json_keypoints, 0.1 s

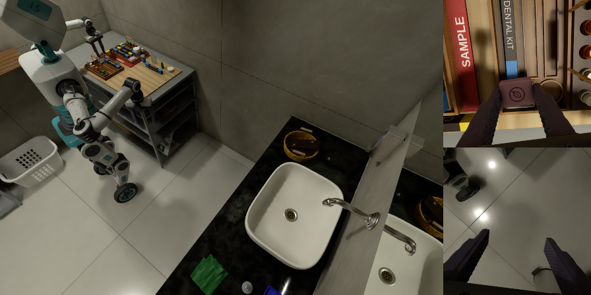R 278 -470 1033, 0 0 -100, 74 -67 0, 87. L 458 556 919, 0 0 -100, -97 -26 0, 50. Base. Camera -34 -1420 2007, 42 43 -80, 73 -68 1
{"right": {"points": [277.9, -470.9, 1153.1, 238.4, -434.5, 1033.3, 317.2, -506.2, 1032.9]}, "left": {"points": [458.2, 556.3, 1038.9, 424.4, 546.6, 919.1, 491.5, 564.8, 918.8]}, "base": [0.0, 0.0, 0.000]}

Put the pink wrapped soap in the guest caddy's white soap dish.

{"right": {"points": [278.1, -470.7, 1153.1, 238.5, -434.4, 1033.3, 317.2, -506.1, 1032.9]}, "left": {"points": [449.7, 582.2, 1022.9, 415.9, 575.3, 903.1, 482.8, 587.9, 902.8]}}
